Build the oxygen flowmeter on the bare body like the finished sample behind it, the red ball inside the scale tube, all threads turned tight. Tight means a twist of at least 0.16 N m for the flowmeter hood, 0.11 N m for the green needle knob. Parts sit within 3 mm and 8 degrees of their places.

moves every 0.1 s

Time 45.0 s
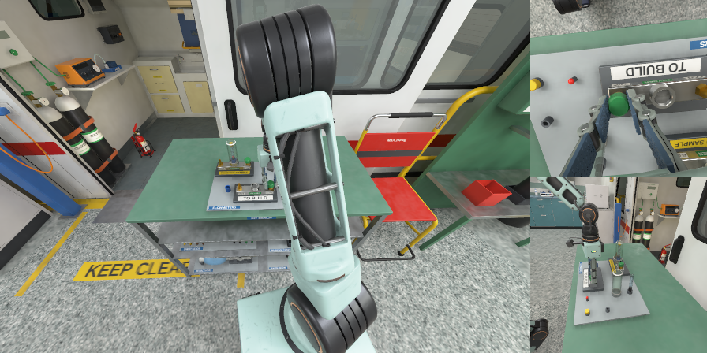C545 R506635377499600500402499481028e505512307

hold
hold
R501500500500500500515
hold
R500500500
hold
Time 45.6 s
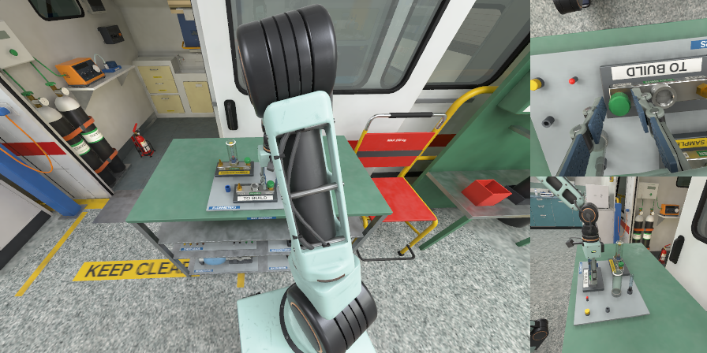C545 R507635377499600500402499481043e505512307

hold
R500492500
R501482500
R501475500
R500474500500499499500
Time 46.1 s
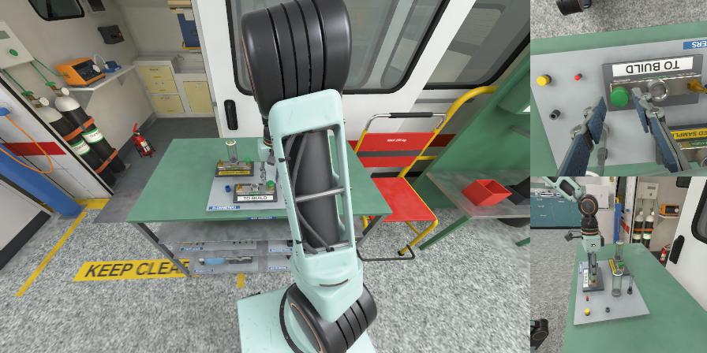C545 R507627377499600500402500481043e507510304

R495478501500485499500
R488484501500465500500
R482489502499454500500
R479492502499451500500
R477495503500450500500
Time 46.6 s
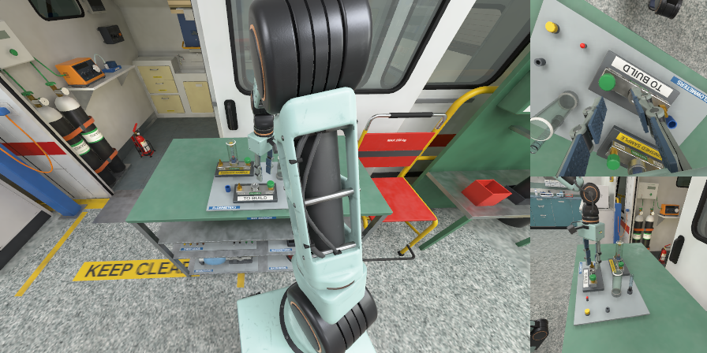C545 R499619378500600500439500421043e509508301

R477496502500451501500
R476496502500451501500
R476497502500450500500
R477498502500450500500
R477500502500451500500
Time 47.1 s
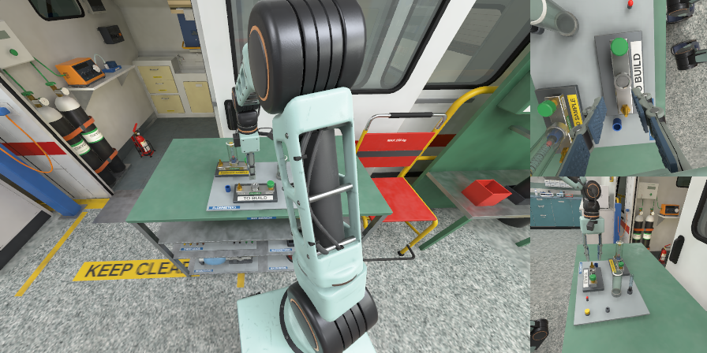C545 R487618379500600500518500402043e509509304

R477501503500451500500
R476501502500451501500
R477502502500452501500
R476504502500450500500
R476506502500450500500
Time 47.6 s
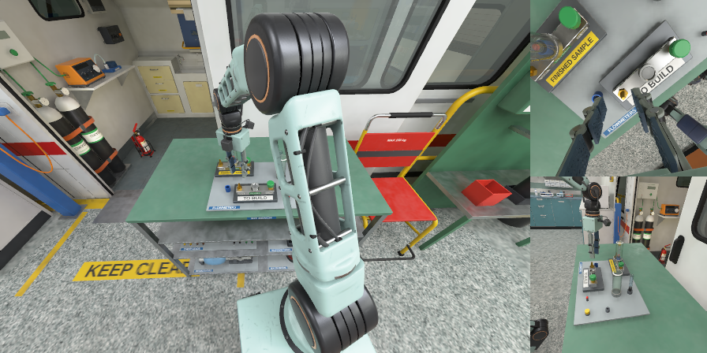C545 R473619381500600500594500465043e508512308

R477507502500450500500
R479509502500451501500
R480512502500451501500
R483515502500451500500
R484517502500451500500
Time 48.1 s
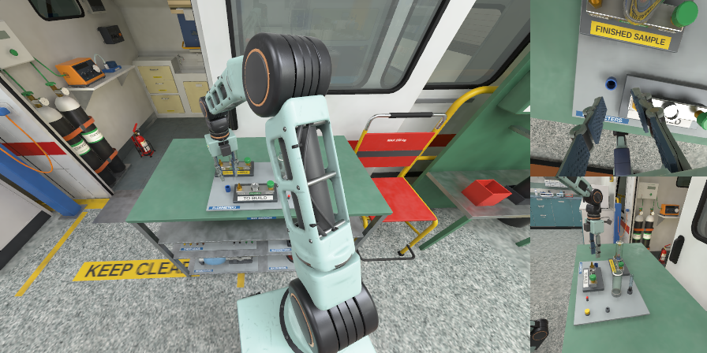C545 R462625382500600500584500554043e507517316

R488518501500450500500
R492517500500451501500
R495515500500455501500
R498512500500462500500
R499508500500475500500
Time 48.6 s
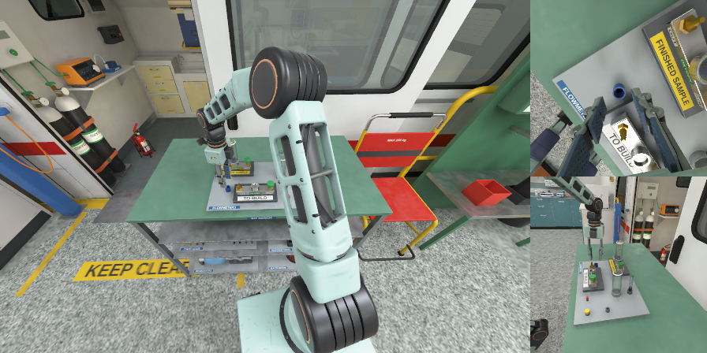C545 R459634382500600500518500598043e508522323

R500505500
R500502500
hold
R500500500500500500500
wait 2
R500506500
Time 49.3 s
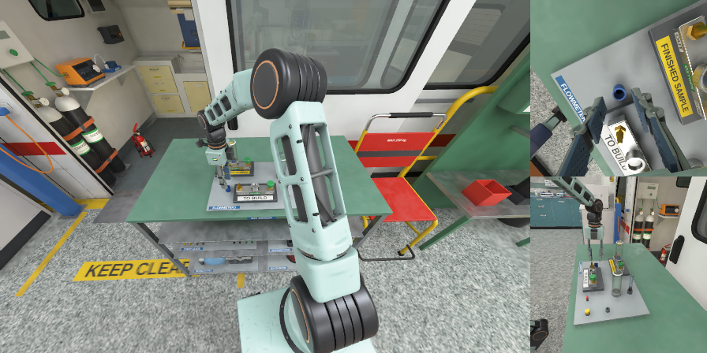C545 R459635382500600500514500599043e509523324

R501514500
R501520500
R500521500
R500516500
R500509500
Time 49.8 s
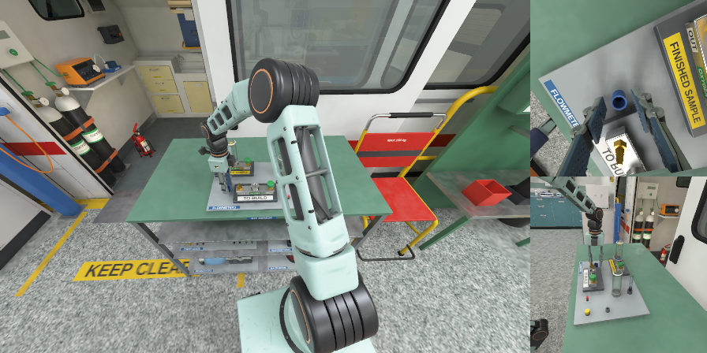C545 R459644382500600500514500599043e507526327

R500504500
hold
hold
R500500500500500501472
hold
R500500500500500500500
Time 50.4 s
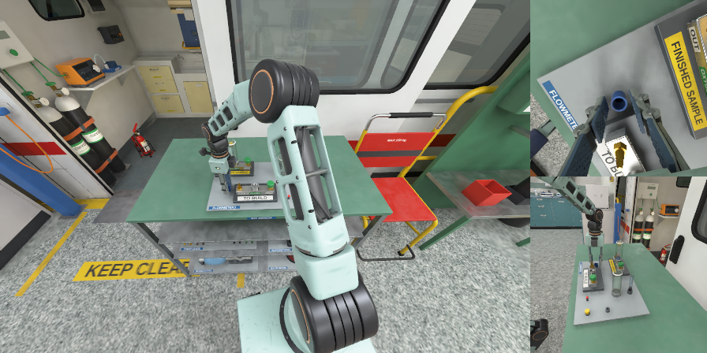C545 R459645382500600500514500599031e508526327

R500500500
hold
hold
hold
R500492500500500500490
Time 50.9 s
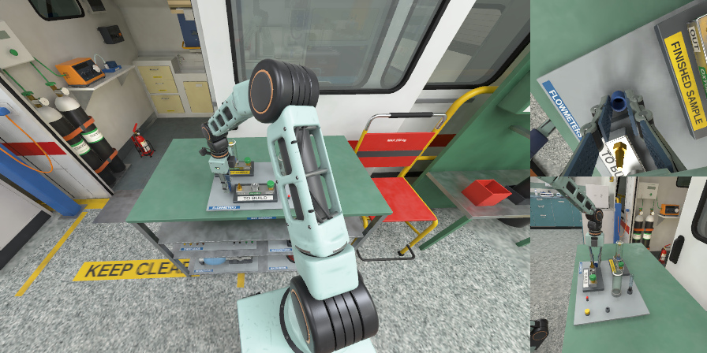C545 R459645382500600500514500599022e508526327

R500480500
R502467500500509500500
R505459500500521500500
R515457498500528500500
R525460495500530499500
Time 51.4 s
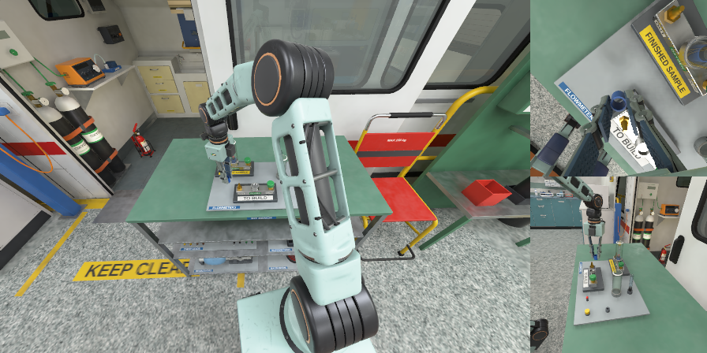C545 R462627382499600501539500592022e510518319

R537472494499530499500
R544485493499530500500
R545499493499529500500
R541508493500530500500
R531514495500530499500
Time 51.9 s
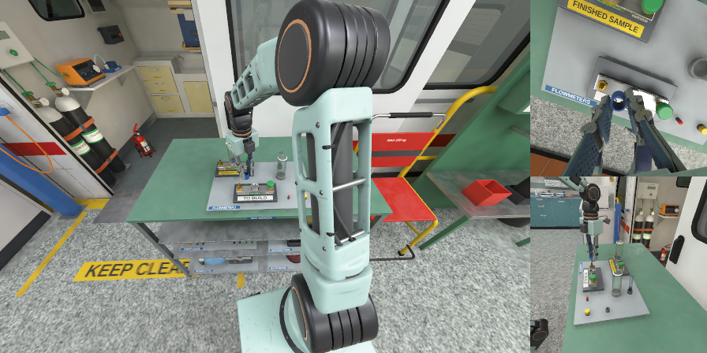C545 R484621378499600500583500556022e517510308

R521515496500529499500
R512513498500524500500
R505509499500516500500
R502505500500509500500
hold
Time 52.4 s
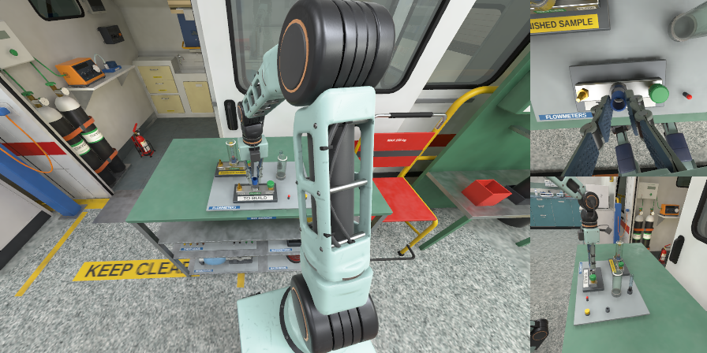C545 R490627377500600500598500521022e517510307

hold
R500504500
R500509500
R500510500
R500509500
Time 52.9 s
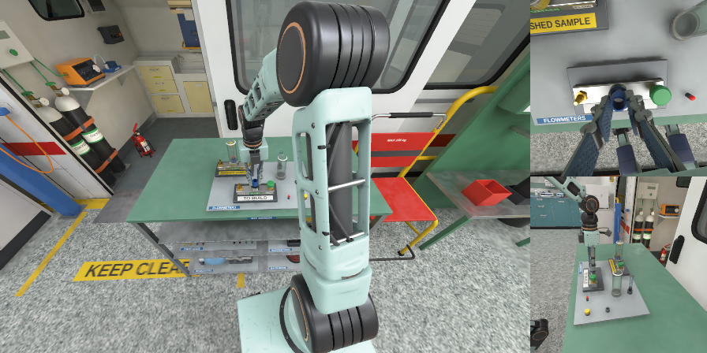C545 R490630377499600500598500521022e517510309

R500508499
R500507500e502503505
R500507500e502503506
R500509500
R500509499
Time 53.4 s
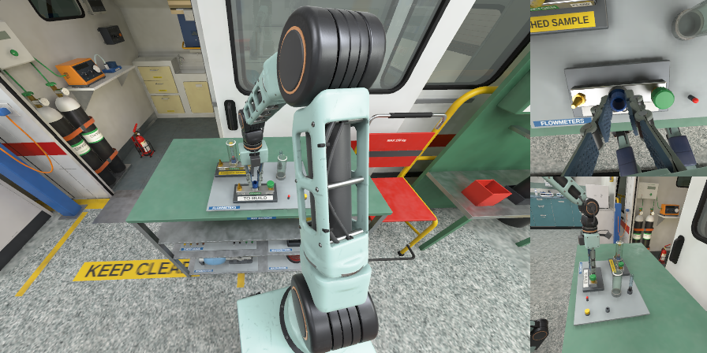C545 R490632377499600501598500521022e517511311

R500510499
hold
R500508499
R500503499
R500499499
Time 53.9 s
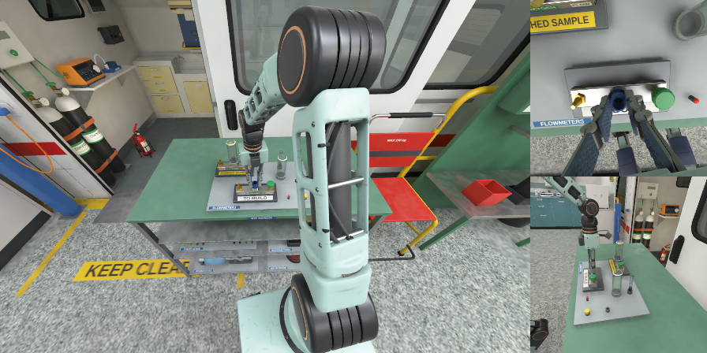C545 R490632377499600501598500521022e517511310

R500497499
hold
hold
R500500500500500500500
hold
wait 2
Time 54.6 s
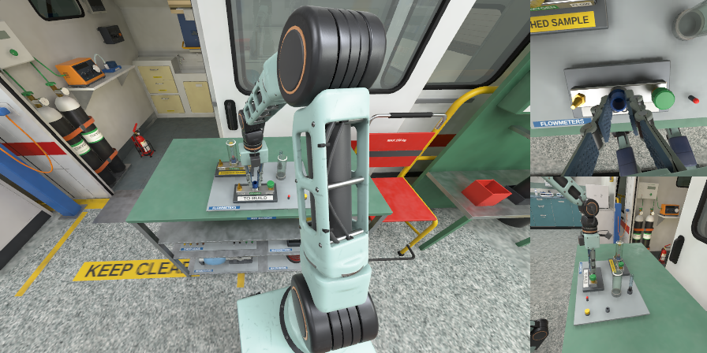C545 R490632377499600501598500521022e517511310

R500500499500500500514
hold
hold
hold
R500494501
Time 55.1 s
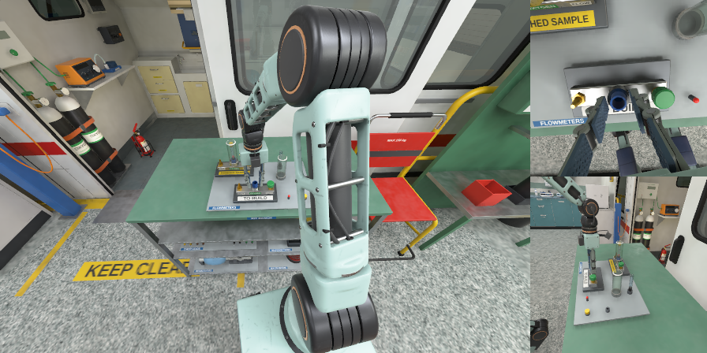C545 R490632377499600501598500521036e517511310

R500481500499500500500
R503471504
R510467515
R517471526
R523476535
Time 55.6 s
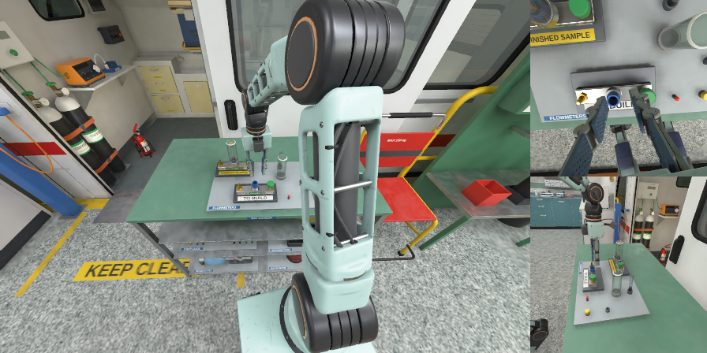C545 R493619381499600500598501521036e520510308

R525482539
R527486541
R528489542
R528492542
R527495541
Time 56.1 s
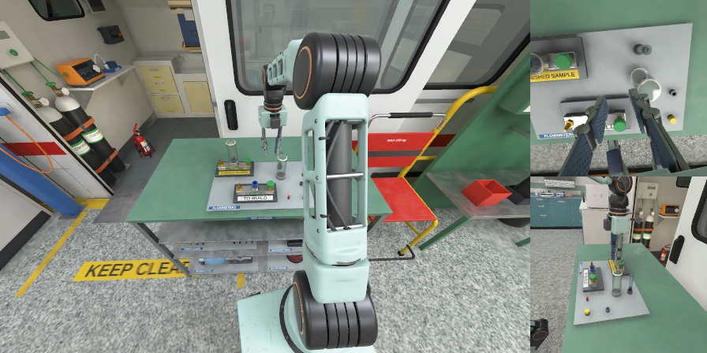C545 R509610405499600499598501521036e524518321

R525500537501500499500
R521505531
R515510524
R510512516
R504510507
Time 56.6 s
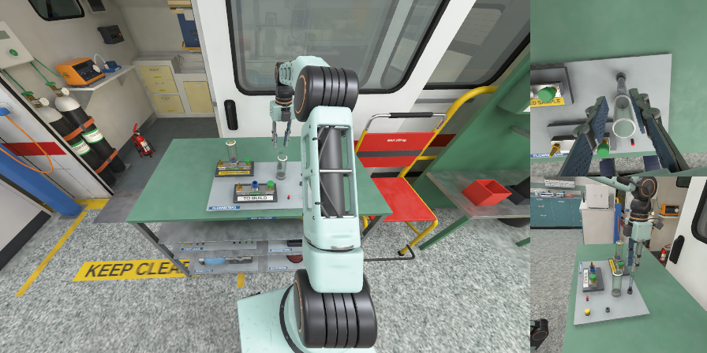C545 R519613419500600499598500521036e527530333

R501506502
hold
R500501500
hold
hold
R501506500
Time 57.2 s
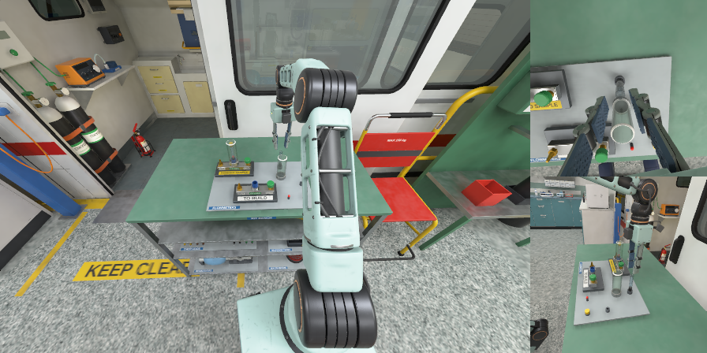C545 R520615420500600500598500521036e527530334

R502513499
R502520499
R502522500
R501520500
R500515500
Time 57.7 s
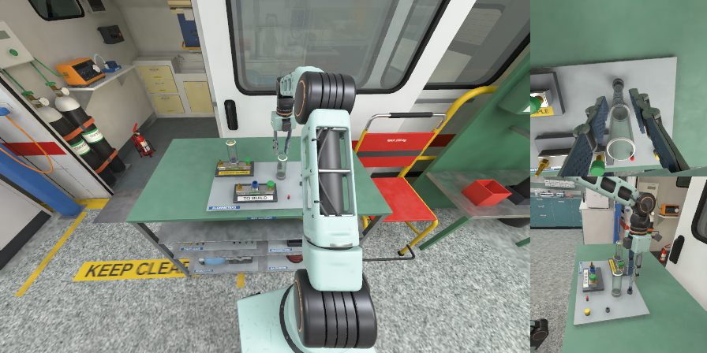C545 R521624420500600500598500521036e527532335

R500511500
R500506500
R500502500
hold
hold
R500500500500500500475
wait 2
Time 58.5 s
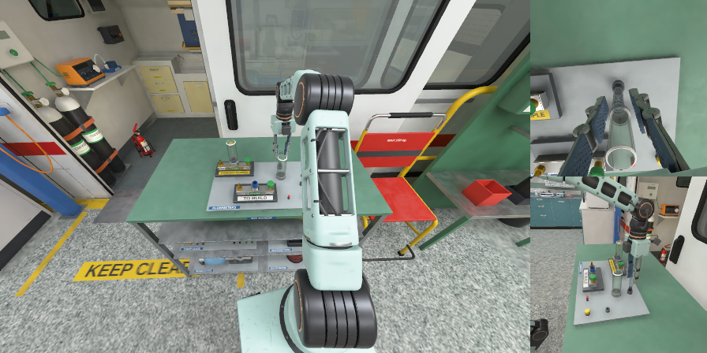C545 R520628420500600500598500521036e527533336

hold
hold
hold
hold
hold
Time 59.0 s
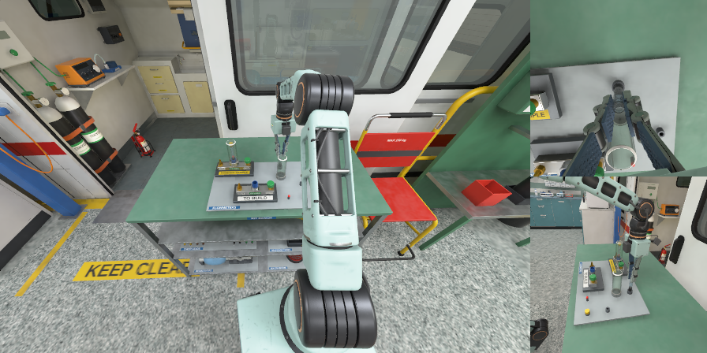C545 R520628420500600500598500521016e527533336

R500499500
R500495500500500500495
R500489500
R500483500
R500478500
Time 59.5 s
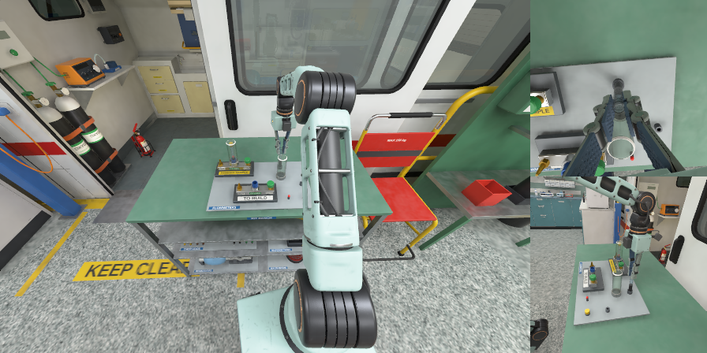C545 R521622420500600500598500521015e527532335

R500468500
R500457501
R499452500
R498451498
R492456488
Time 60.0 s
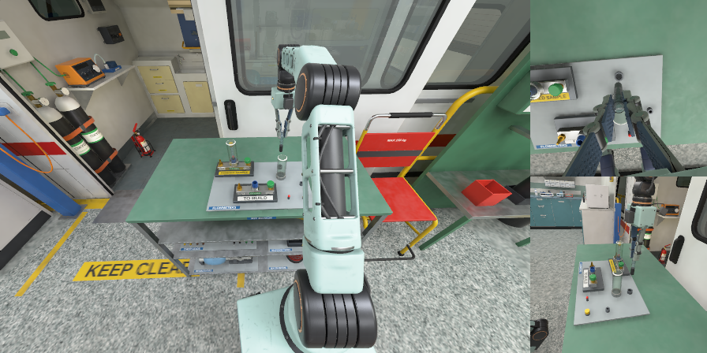C545 R520600419500600500598500521015e527528332

R485465477
R477478467
R473494461
R471504458
R471509457
